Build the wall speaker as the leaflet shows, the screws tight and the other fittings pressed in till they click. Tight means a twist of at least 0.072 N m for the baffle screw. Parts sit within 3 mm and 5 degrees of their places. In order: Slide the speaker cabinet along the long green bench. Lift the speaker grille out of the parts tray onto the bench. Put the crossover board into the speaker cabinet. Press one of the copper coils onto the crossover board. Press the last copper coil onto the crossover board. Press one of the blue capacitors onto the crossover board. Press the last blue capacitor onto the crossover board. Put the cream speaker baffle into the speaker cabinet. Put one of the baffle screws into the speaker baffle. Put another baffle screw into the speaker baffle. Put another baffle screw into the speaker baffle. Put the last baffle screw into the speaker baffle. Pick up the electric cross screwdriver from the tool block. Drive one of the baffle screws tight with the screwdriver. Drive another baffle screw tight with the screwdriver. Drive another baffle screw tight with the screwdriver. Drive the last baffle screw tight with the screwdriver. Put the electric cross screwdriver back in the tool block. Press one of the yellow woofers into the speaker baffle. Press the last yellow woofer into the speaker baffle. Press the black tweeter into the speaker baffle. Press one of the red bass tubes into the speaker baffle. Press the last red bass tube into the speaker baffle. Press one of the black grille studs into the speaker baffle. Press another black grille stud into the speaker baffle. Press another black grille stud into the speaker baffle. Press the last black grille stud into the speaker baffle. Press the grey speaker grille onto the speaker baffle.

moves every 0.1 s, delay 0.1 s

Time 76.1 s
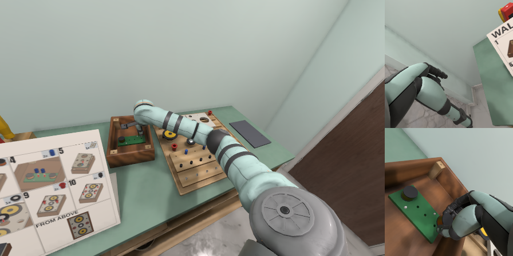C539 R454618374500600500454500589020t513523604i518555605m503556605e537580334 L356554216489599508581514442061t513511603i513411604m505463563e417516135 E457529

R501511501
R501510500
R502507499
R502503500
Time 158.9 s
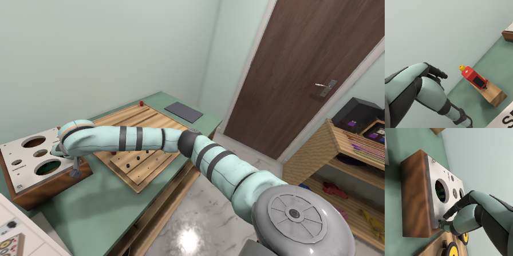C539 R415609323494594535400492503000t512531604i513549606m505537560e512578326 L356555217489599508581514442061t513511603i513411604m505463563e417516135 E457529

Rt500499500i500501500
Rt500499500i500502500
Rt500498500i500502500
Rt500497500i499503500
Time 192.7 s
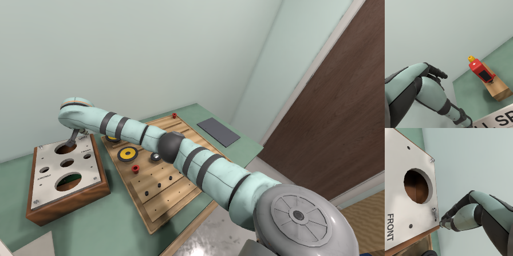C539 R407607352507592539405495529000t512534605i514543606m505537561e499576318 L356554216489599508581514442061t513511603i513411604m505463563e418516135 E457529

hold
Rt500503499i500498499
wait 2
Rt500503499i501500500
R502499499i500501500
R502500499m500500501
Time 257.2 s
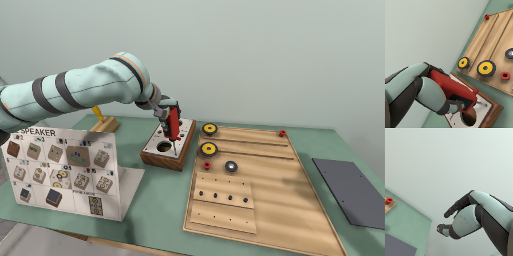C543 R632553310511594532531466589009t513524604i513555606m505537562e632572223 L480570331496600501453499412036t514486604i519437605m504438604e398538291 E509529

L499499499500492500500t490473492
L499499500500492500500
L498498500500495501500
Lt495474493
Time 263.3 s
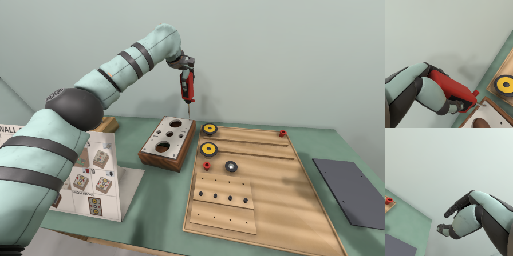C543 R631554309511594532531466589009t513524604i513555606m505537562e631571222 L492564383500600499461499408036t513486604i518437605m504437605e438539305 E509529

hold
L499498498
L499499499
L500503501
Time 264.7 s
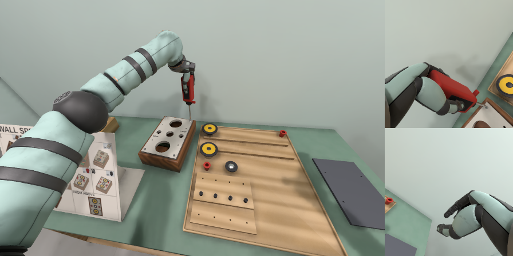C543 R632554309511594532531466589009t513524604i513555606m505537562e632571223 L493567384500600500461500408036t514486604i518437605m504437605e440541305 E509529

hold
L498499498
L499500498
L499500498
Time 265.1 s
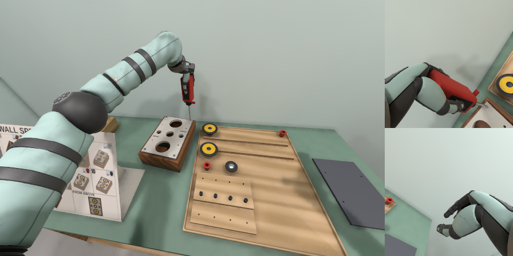C543 R632554309511594532531466589009t513524604i513555606m505537562e632571223 L492568385500600500461500408036t514486604i518437605m504437605e440542306 E509529

L499500498
L499500498
hold
hold
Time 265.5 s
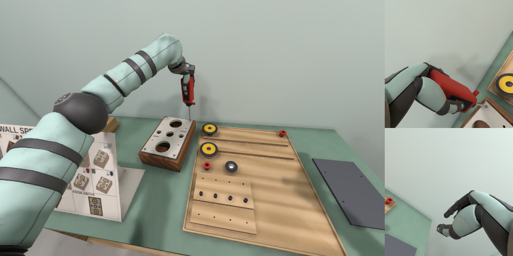C543 R632554309511594532531466589009t513524604i513555606m505537562e632572223 L492569385500600500461500408036t514486604i518437605m504437605e440542306 E509529

L498501498
L498502498
L498503499
hold
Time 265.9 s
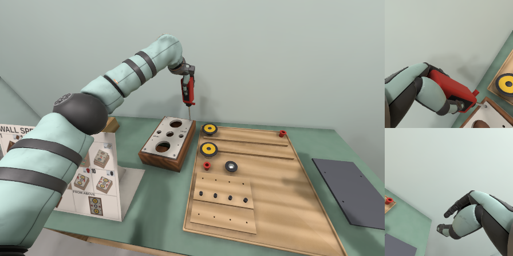C543 R632554310511594532531466589009t513524604i513555606m505537562e632572223 L492569385500600500461500408036t514486604i518437605m504437604e439543306 E509529

L499504499
hold
hold
hold
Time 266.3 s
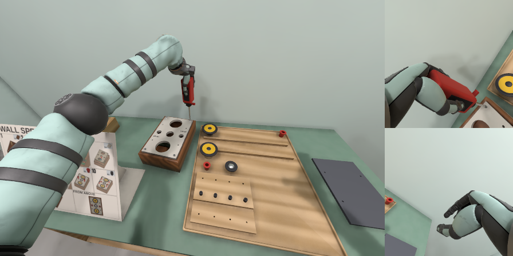C543 R632554310511594532531466589009t513524604i513555606m505537562e631572223 L493569385500600500461500408036t514486604i518437605m504437604e439543306 E509529

hold
hold
hold
hold
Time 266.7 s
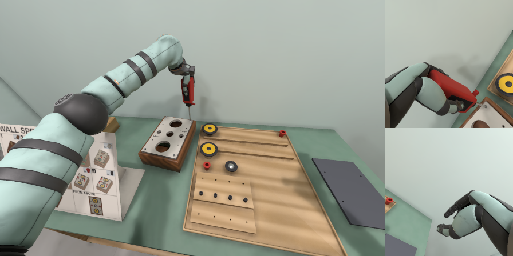C543 R632554310511594532531466589009t513524604i513555606m505537562e632572223 L493569385500600500461500408036t514486604i518437605m504438604e439543306 E509529

hold
hold
hold
L498503500
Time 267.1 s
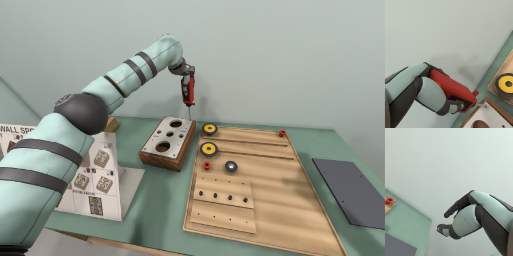C543 R632554310511594532531466589009t513524604i513555606m505537562e632572223 L493569385500600500461500408036t514486604i518437605m504438604e439543306 E509529

hold
L499503499
hold
hold
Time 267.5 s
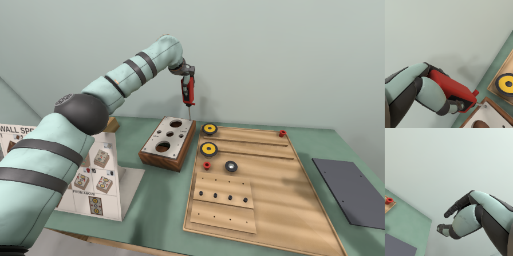C543 R632554310511594532531466589009t513524604i513555606m505537562e632572223 L493570385500600500461500408036t514486604i518437605m504438604e439543306 E509529

L498503499
hold
hold
Lt501473493i500516496m499512496
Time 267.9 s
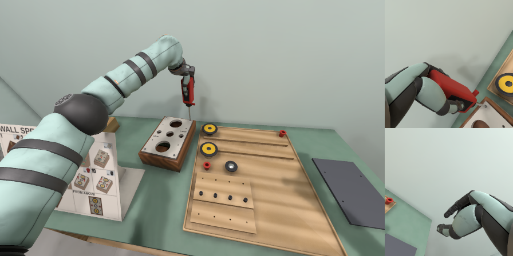C543 R632554310511594532531466589009t513524604i513555606m505537562e632572223 L492570385500600500461500408036t514486604i518437605m504438604e439543306 E509529

hold
L499503499
hold
L498503499
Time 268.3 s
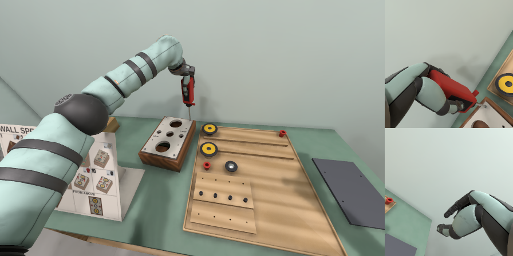C543 R632554310511594532531466589009t513524604i513555606m505537562e632572223 L493570385500600500461500408036t513486604i518437605m503438604e439543306 E509529

hold
hold
hold
hold
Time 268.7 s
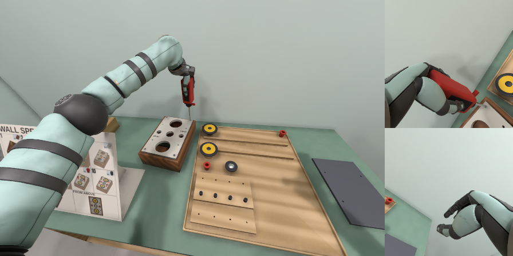C543 R632554310511594532531466589009t513524604i513555606m505537562e632572223 L492570385500600500461500408036t513486604i518437605m503438604e439543306 E509529

L498503499
hold
hold
hold
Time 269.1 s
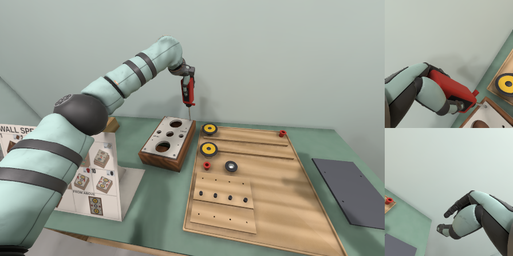C543 R632554310511594532531466589009t513524604i513555606m505537562e632572223 L492570385500600500461500408036t513486604i518437605m503438604e439543306 E509529

L499503500
hold
L498503499
hold
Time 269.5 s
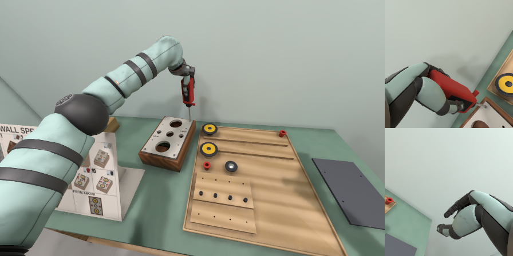C543 R632554310511594532531466589009t513524604i513555606m505537562e631572223 L493570385500600500461500408036t513486604i518437605m503438604e439543306 E509529

L498503499
hold
hold
hold
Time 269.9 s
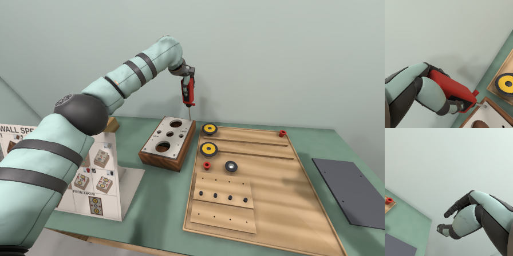C543 R632554310511594532531466589009t513524604i513555606m505537562e632572223 L492570385500600500461500408036t513486604i518437605m503438604e439543306 E509529

hold
L498503499
hold
hold
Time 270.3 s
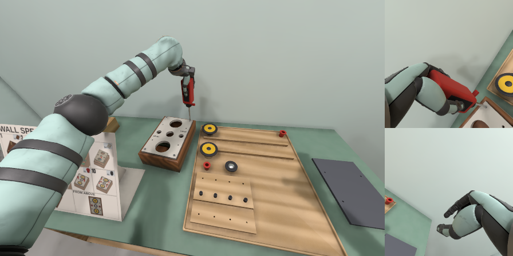C543 R632554310511594532531466589009t513524604i513555606m505537562e632572223 L492570385500600500461500408036t513486604i518437605m503438604e439543306 E509529

hold
hold
L498503499
L498504499
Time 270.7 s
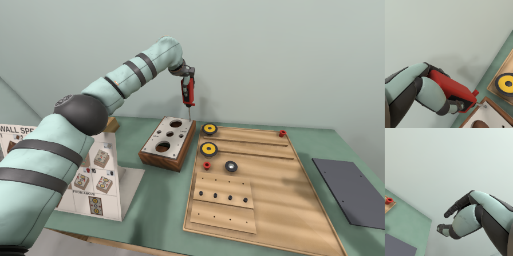C543 R632554310511594532531466589009t513524604i513555606m505537562e632572223 L492570385500600500461500408036t514486604i518437605m503438604e439543306 E509529

hold
hold
Lt497473493i500517496m501511497
hold
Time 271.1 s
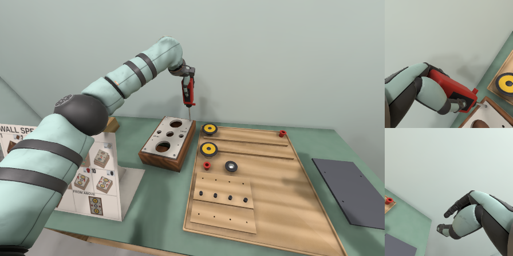C543 R632554310511594532531466589009t513524604i513555606m505537562e632572223 L492570385500600500462500407035t519486604i517437605m503439604e439543306 E509529

Lt492473492
Lt490473492m501509497
L499504499t489473492
hold
Lt487473492
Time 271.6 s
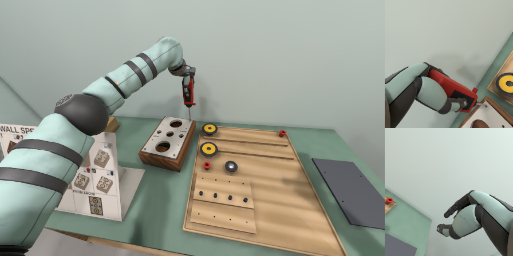C543 R632554310511594532531466589009t513524604i513555606m505537562e632572223 L492570385500600500463500407035t520486604i517437605m503440604e439543306 E509529

hold
L499504499
Lt486472492m502509497
hold
L499502499t485472491
L499499499
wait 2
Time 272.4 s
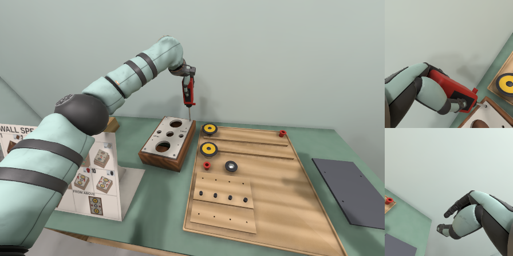C543 R632554310511594532531466589009t513524604i513555606m505537562e632572223 L492570385500600500463500407036t519486604i517437605m504440604e439543306 E509529

L499499498500498500500
L499499498500493500500
L498499498500492500500
L498499498500491500500
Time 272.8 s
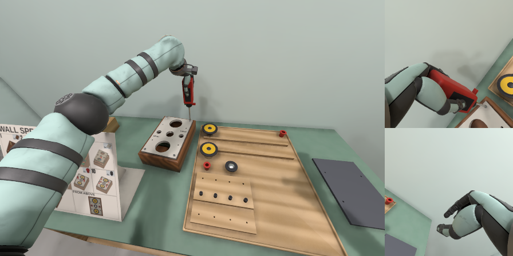C543 R632553310511594532531466589009t513524604i513555606m505537562e632571223 L492570385500600500470500405036t516486604i517437605m504439604e440542306 E509529

L498499499501491500500
L497499499501491500500t490473492i501517496
L497499498500490500500
L498499498500491500500
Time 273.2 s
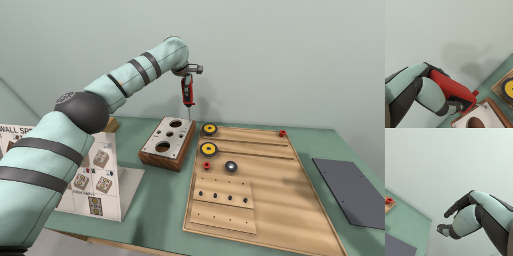C543 R631554310511594532531466589009t513524604i513555606m505537562e631571223 L492570385500600500486500401036t511486604i519437605m505437605e440542306 E509529

L499498498500495500500
L498497498t496474493i499515497
L498496498
L498494498t498474493
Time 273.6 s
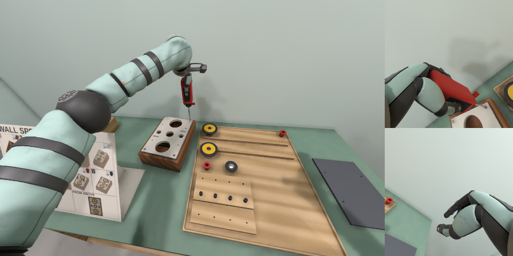C543 R631553309511594532531466589009t513524604i513555606m505537562e631571223 L492570385501600500495500400036t508486604i520437605m505437605e442541306 E509529

L499492498
L499490497t500473493i498515496
hold
hold
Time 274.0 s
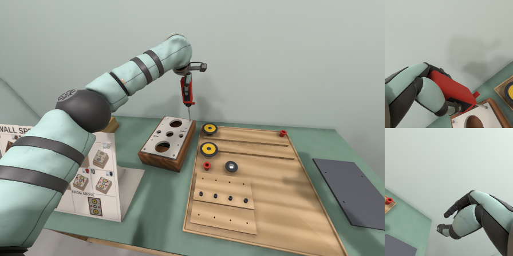C543 R631553309511594532531466589009t513524604i513555606m505537562e632571222 L492569384501600500495500400036t508486604i520438606m505437605e442540305 E509529

L499493497t501473493m499513496
hold
Lt502473493
L496490498
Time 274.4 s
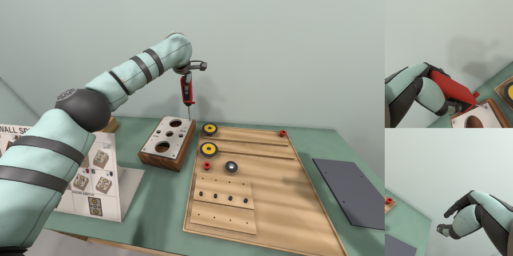C543 R632553309511594532531466589009t513524604i513555606m505537562e632571222 L492568384500600500495500400036t509486604i519438605m505437605e442540305 E509529

L493481498
L483479501500501501500t504473493
L470485505500503501500
L461489508500503500500
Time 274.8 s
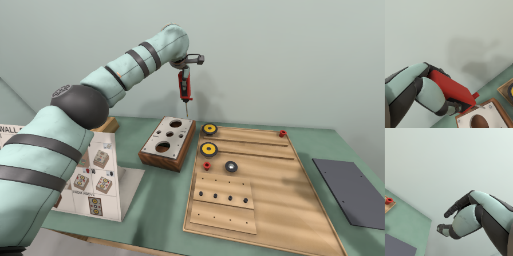C543 R632553309511594532531466589009t513524604i513555606m505537562e631572223 L489563385500600500494500400036t508486604i519438605m504437605e442537305 E509529

L456493510500503500500t505473493i499516496
L456497509500503500500
L458500507500503500500
L466504505500503500500
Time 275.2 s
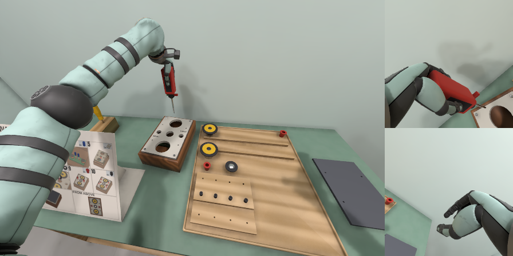C543 R632553309511594532531466589009t513524604i513555606m505537562e632571222 L471560390500600500489500401036t510486604i519438605m504437605e433538304 E509529

L478510503t505472493e491505498
L489509501
L495502499
hold
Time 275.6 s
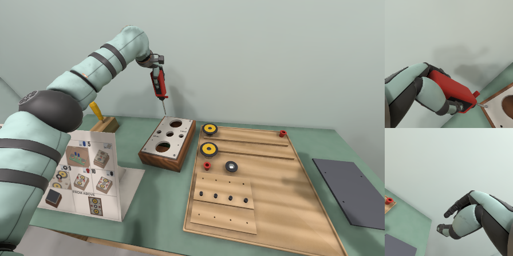C543 R632553309511594532531466589009t513524604i513555606m505537562e632572223 L461564392500600500486500401036t511486604i519438605m504437605e427540304 E509529

Lt505472493
hold
L499498498
hold
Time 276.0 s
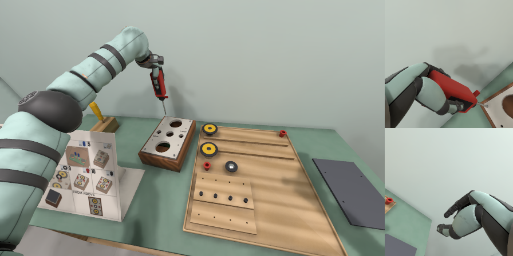C543 R632554309511594532531466589009t513524604i513555606m505537562e632572223 L460564392500600500487500401036t513486605i519438605m504437605e427540304 E509529

L499498497
hold
hold
L500498498
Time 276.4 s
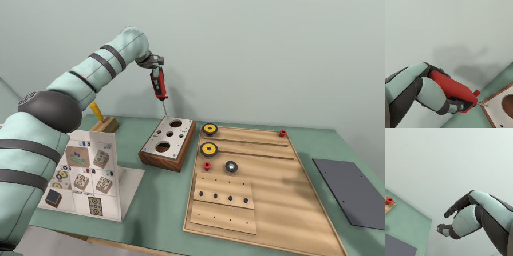C543 R632554309511594532531466589009t513524604i513555606m505537562e632572223 L460565392500600500486500401036t513486605i519438605m504437605e426540304 E509529

L501502499502500502500
L503505500503500504500t505472492i498516496
hold
L500499498
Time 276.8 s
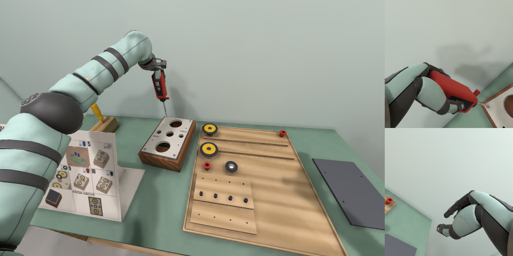C543 R632554309511594532531466589009t513524604i513555606m505537562e632572223 L461567393496600502486502401036t514486605i518437605m504438605e427541304 E509529

hold
hold
Lt501472493
hold
L498498498
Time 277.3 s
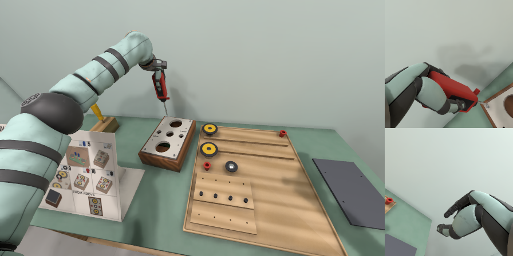C543 R632554309511594532531466589009t513524604i513555606m505537562e632572223 L461567393496600502486502401036t515486605i518437605m504438605e427541304 E509529

L495498498
L494499498500500501500
hold
L499500498
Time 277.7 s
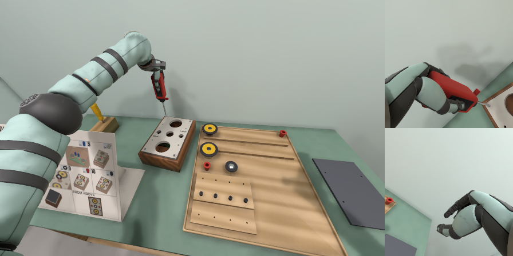C543 R632554309511594532531466589009t513524604i513555606m505537562e632572223 L460567393496600502486502401036t515486605i518437605m504438605e426541304 E509529

L499500498
L499500498
L499500497
L499500497
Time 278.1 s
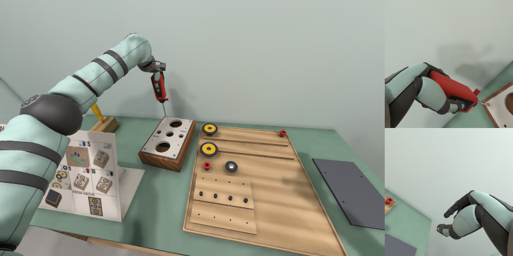C543 R632554309511594532531466589009t513524604i513555606m505537562e632572223 L460568393495600502486501401036t515486605i518437605m504438605e426542304 E509529

Lt501472492
hold
hold
L499501499
L499502499
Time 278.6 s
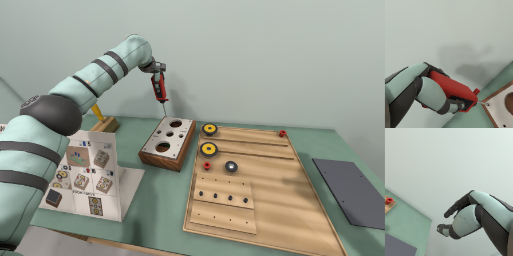C543 R632554310511594532531466589009t513524604i513555606m505537562e632572223 L460569393496600502486502401036t515486605i518437605m504438605e425542304 E509529

L498503498
L498503499
hold
hold
